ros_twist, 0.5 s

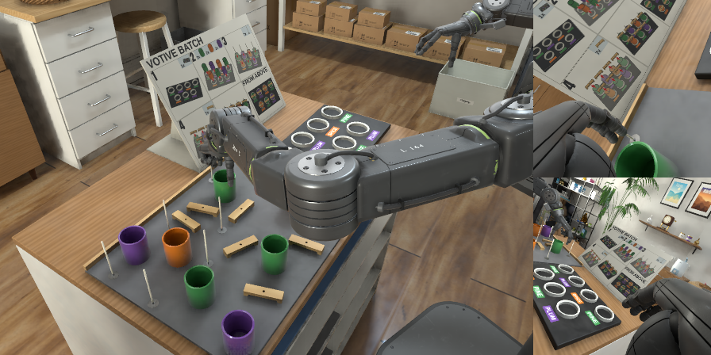R 519 -256 187, -3 44 -90, 59 73 34, 81, tips 13 -10 103, 18 89 104, 3 90 105, -11 90 102, -24 88 86. L 540 438 80, 0 0 -100, -99 15 0, 66, tips 13 0 105, 20 -78 106, 6 -79 105, -8 -34 56, -18 -32 50. Base. Camera -129 807 662, 63 -46 -62, -59 -81 1

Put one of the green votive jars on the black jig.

right_twist: {linear: {x: 0.000, y: 0.000, z: 0.000}, angular: {x: 0.00, y: 0.00, z: 0.00}}
right_gripper: {position: 0.081}
right_thumb: {thumb_x: 0.000, thumb_y: 0.000, thumb_z: 0.000}
right_index: {index_x: 0.000, index_y: 0.000, index_z: 0.000}
right_middle: {middle_x: 0.000, middle_y: 0.000, middle_z: 0.000}
right_ring: {ring_x: 0.000, ring_y: 0.000, ring_z: 0.000}
right_little: {little_x: 0.000, little_y: 0.000, little_z: 0.000}
left_twist: {linear: {x: 0.001, y: 0.001, z: -0.031}, angular: {x: 0.00, y: 0.00, z: 0.00}}
left_gripper: {position: 0.067}
left_thumb: {thumb_x: 0.000, thumb_y: 0.000, thumb_z: 0.000}
left_index: {index_x: 0.000, index_y: 0.000, index_z: 0.000}
left_middle: {middle_x: 0.000, middle_y: 0.000, middle_z: 0.000}
left_ring: {ring_x: 0.000, ring_y: 0.000, ring_z: 0.000}
left_little: {little_x: 0.000, little_y: 0.000, little_z: 0.000}
cmd_vel: {linear: {x: 0.000, y: 0.000}, angular: {z: 0.000}}
